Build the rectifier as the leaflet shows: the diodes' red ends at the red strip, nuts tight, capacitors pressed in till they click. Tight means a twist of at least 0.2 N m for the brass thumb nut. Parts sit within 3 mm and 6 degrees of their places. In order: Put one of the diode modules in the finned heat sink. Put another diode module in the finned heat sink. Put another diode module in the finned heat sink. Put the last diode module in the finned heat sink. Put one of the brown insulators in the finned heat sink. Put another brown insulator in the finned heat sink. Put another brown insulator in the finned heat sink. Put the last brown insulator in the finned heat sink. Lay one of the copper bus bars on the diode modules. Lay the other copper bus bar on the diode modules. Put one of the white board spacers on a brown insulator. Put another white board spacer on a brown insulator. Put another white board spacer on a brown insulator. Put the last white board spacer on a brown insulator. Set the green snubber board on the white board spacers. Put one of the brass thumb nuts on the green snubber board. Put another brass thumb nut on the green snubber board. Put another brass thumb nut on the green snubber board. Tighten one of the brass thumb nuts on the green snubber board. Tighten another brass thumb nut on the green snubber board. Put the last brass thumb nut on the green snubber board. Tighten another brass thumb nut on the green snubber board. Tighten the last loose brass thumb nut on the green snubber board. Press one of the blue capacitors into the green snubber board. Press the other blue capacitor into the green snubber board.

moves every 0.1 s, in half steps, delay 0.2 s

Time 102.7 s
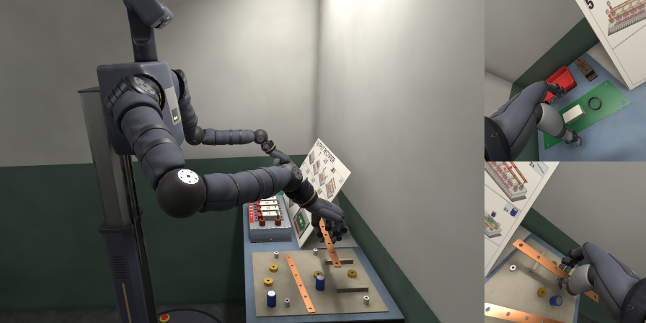C519 R552621447505600499600495500013t515531624i523560625m506559626r490543556l478541551e467562392 L543643618500600500400500499094t515508624i524399625m506399625r490460566l478461560e439589620

R456502628e539544562
R460502626e545542572
R462502626e544544582
R460500626e540544592
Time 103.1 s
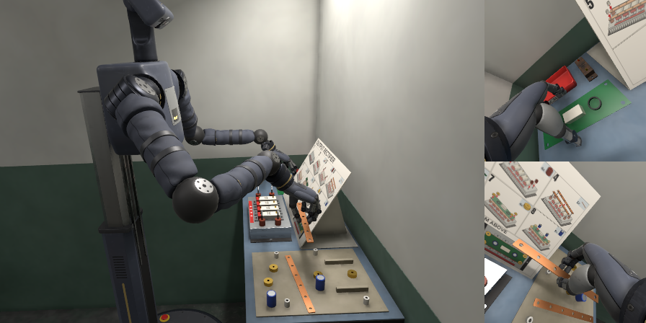C519 R541621474505600500600495500013t515531624i523560625m506559626r490543556l478541551e472570401 L543643618500600500400500499094t515508624i524399625m506399625r490460566l478461560e439589620

R462500626e536540600
R462502626e531536606
R462502624e525530609
R467502613t500513496e517522603
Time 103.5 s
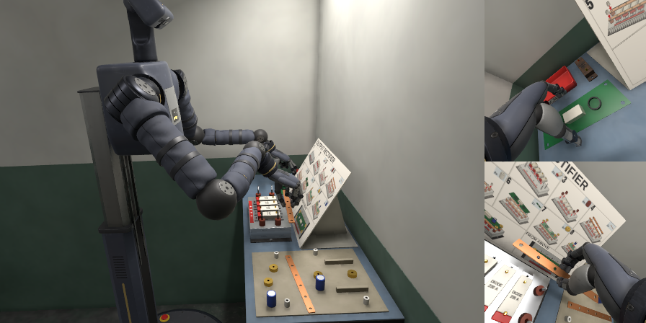C519 R532622505505600500600495500013t515531624i523560625m506559626r490543556l478541551e482581427 L543643618500600500400500499094t515508624i524399625m506399625r490460566l478461560e439589620

R472504595e508516586
R479508563e501510560
R488508534e499506532
R493506516
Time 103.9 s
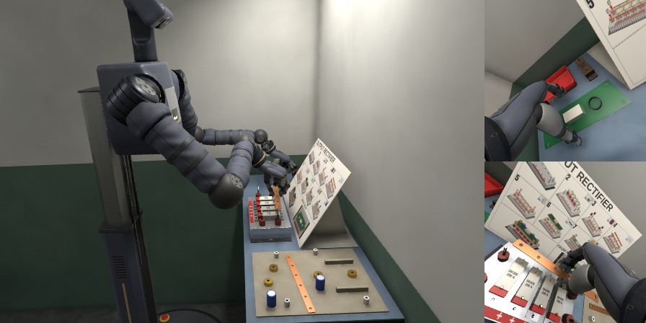C519 R526623525505600500600495500013t515531624i523560625m506559626r490543556l478541551e485585444 L543643618500600500400500499094t515508624i524399625m506399625r490460566l478461560e439589620

R498502506
R500500502
hold
hold
hold
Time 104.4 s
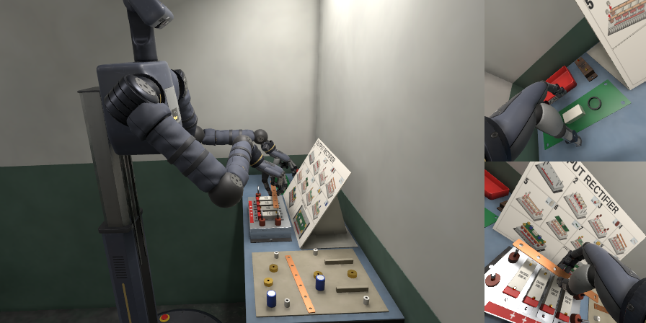C519 R525624529505600500600495500013t515531624i523560625m506559626r490543556l478541551e484586449 L543643618500600500400500499094t515508624i524399625m506399625r490460566l478461560e439589620

R500502500500496500500
R500508500500494500500
R502508500500494500500
R502506500500496500500
R500504498500498500500
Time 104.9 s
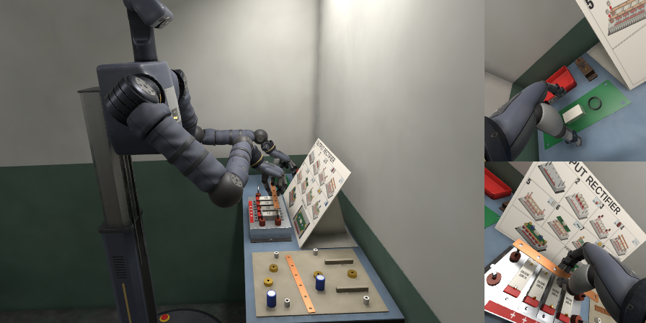C519 R525625529505600500600495503013t515531624i523560625m506559626r490543556l478541551e484586448 L543643618500600500400500499094t515508624i524399625m506399625r490460566l478461560e439589620

hold
hold
Rt499513496
R500500500
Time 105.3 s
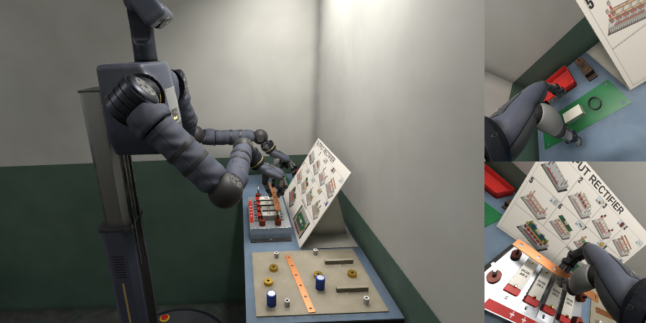C519 R525626529505600500600495505013t515531624i523560625m506559626r490543556l478541551e484586448 L543643618500600500400500499094t515508624i524399625m506399625r490460566l478461560e439589620

R500504500
R502510500
R500512500
R500508500
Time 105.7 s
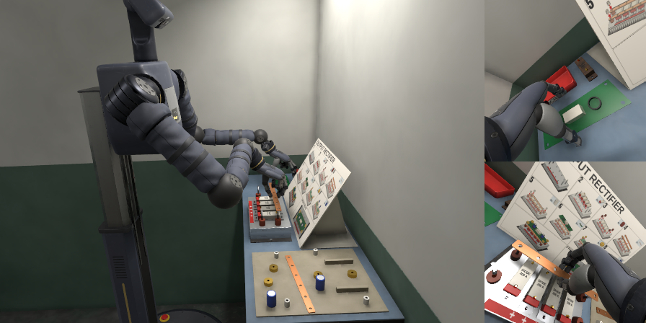C519 R525627529505600500600495505013t514531624i523560625m506559626r490543556l478541551e484586448 L543643618500600500400500499094t515508624i524399625m506399625r490460566l478461560e439589620

R498508500
hold
hold
R498498500
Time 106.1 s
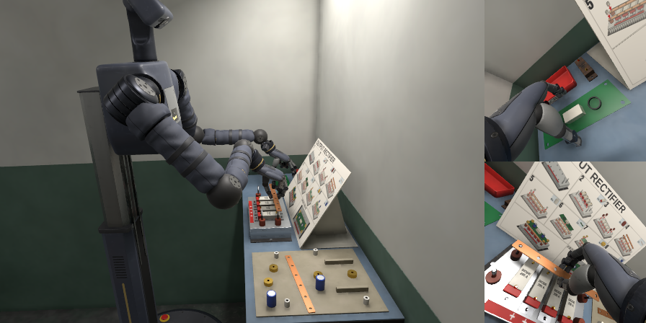C519 R525628529505600500600495505013t514531624i523560625m506559626r490543556l478541551e484586448 L543643618500600500400500499094t515508624i524399625m506399625r490460566l478461560e439589620

R498490500
R500484500t502506498i500497499
R500488500m500496499
R500490500t502504499
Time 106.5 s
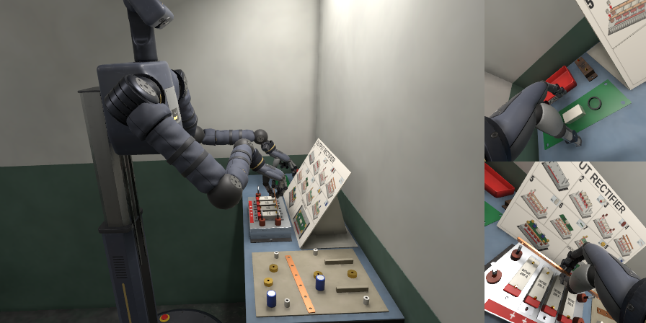C519 R525626529505600500600495505000t514540622i523556624m506554624r490543556l478541551e484586448 L543643618500600500400500499094t515508624i524399625m506399625r490460566l478461560e439589620

R500492500i499496499m500495498
Rt501505499
hold
Rt500507498
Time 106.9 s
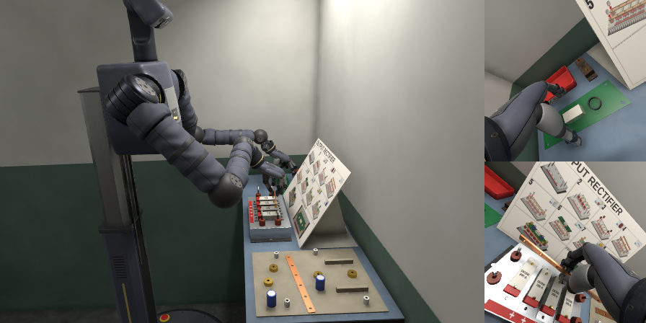C519 R525625529505600500600495505000t515539622i523555624m506553624r490543556l478541551e484586448 L543643618500600500400500499094t515508624i524399625m506399625r490460566l478461560e439589620

hold
Ri500496499
R498502498
R496504498498500500500
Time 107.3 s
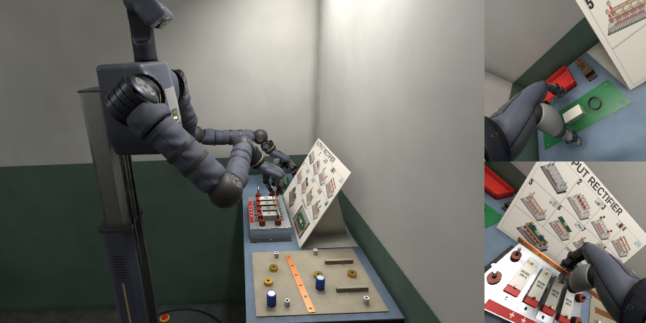C519 R525625529505600500600495505000t515540623i523555624m506553624r490543556l478541551e484586448 L543643618500600500400500499094t515508624i524399625m506399625r490460566l478461560e439589620

R496506500498502498500t500507498m500495499
R498506500
hold
Rt500508497i499496499m499494497
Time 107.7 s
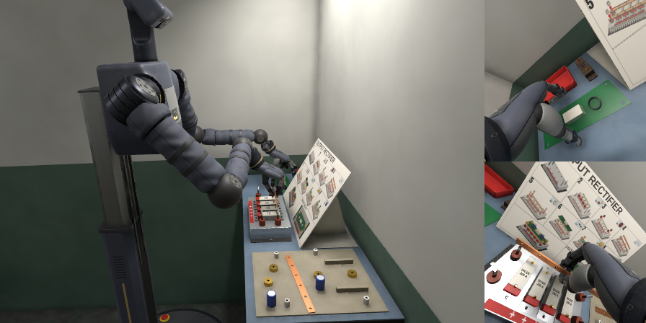C519 R525626529506600499600494504000t515540623i523554624m506553625r490543556l478541551e484586448 L543643618500600500400500499094t515508624i524399625m506399625r490460566l478461560e439589620

hold
hold
R500482494
R503468484500500502500e513486485
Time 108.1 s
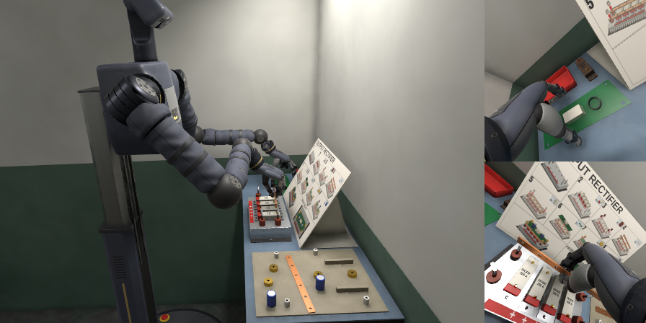C519 R525626529506600499600494504000t515540623i523554625m506553625r490543556l478541551e484586448 L543643618500600500400500499094t515508624i524399625m506399625r490460566l478461560e439589620

R512468450502500506500e512482454
R524476417502500508500e501480422
R529486389502498510500e490476401
R532494377501498512500e481472391
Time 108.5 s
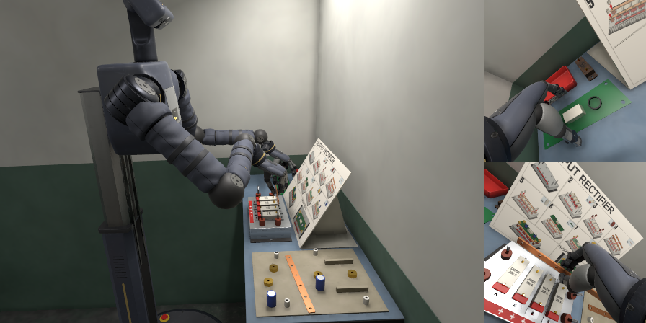C519 R527621521503600499600497504000t515540623i523554625m506553625r490543556l478541551e485584443 L543643618500600500400500499094t515508624i524399625m506399625r490460566l478461560e439589620

R534500373501500512500e475466393
R534500373501500512500e470462401
R534500375501498512500e468458408
R536502375501498512500e468456418
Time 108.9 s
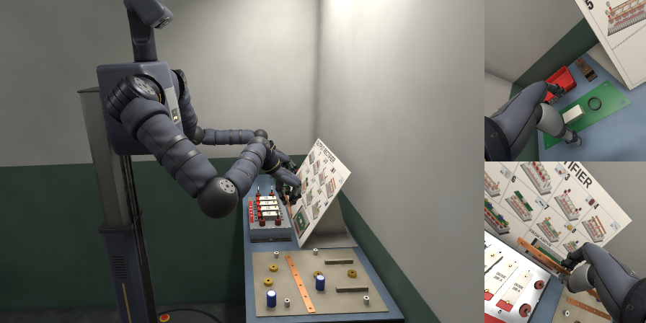C519 R534620491493600501600507505000t515540623i523554625m506553625r490543556l478541551e480576415 L543643618500600500400500499094t515508624i524399625m506399625r490460566l478461560e439589620

R540502374501500512500e469456431
R544500376501500512500e474458445
R553500380501500512500e486462461
R561508391502498510500
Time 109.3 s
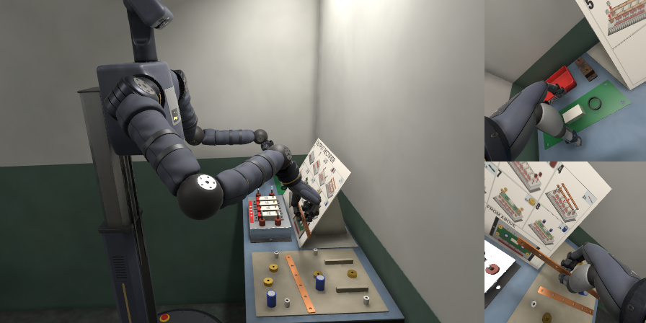C519 R543620463483599502598516506000t515540623i523554625m506553625r490543556l478541551e473566399 L543643618500600500400500499094t515508624i524399625m506399625r490460566l478461560e439589620

R562540419500498508500t499508497
R556576448
R537594476500500502500
R514592491
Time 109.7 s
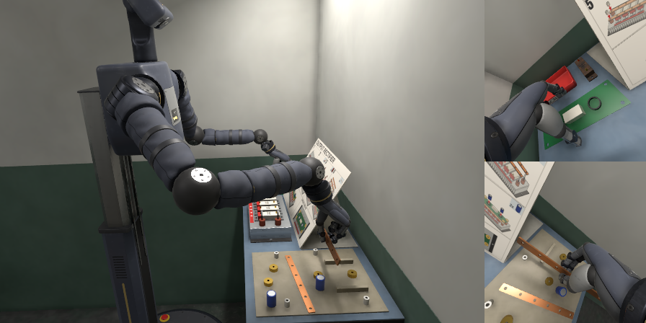C519 R556629444477597502597523507000t514540623i523554625m506553625r490543556l478541551e475565400 L543643618500600500400500499094t515508624i524399625m506399625r490460566l478461560e439589620

R502568498
R498540502
R498520502
R498510502
